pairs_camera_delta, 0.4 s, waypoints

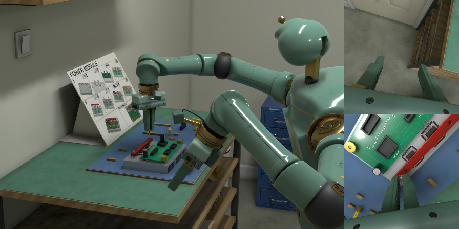R -78 43 1961, 0 96 29, -82 17 -55, 7. L 12 148 1319, -54 76 36, 25 -27 93, 60. Camera 702, 1 -96 -29

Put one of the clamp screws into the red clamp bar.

R: position x=-5 y=+9 z=-3 rotation rx=-0.1 ry=-2.8 rz=-0.6 grip=-7 | L: position x=+0 y=+0 z=+0 rotation rx=+0.5 ry=+0.0 rz=+0.2
